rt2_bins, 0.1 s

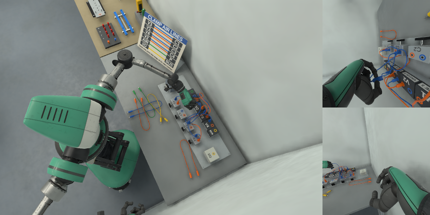R 415 -258 322, 7 70 -71, 98 9 19, 13, tips 17 27 107, 17 67 108, 6 43 74, -10 41 66, -22 39 60. L 589 389 181, 77 20 -60, -26 97 -1, 1, tips 18 -34 106, 21 -56 108, 7 -45 62, -10 -43 56, -22 -42 51. Base. Camera 511 -168 1425, -9 35 -93, 96 26 0

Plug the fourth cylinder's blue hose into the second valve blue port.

0 128 128 128 128 128 128 220 128 128 128 128 128 128 128 128 128 128 128 128 128 128 128 135 139 120 132 116 124 254 128 127 127 129 130 127 128 128 128 128 128 128 128 128 128 128 128 128
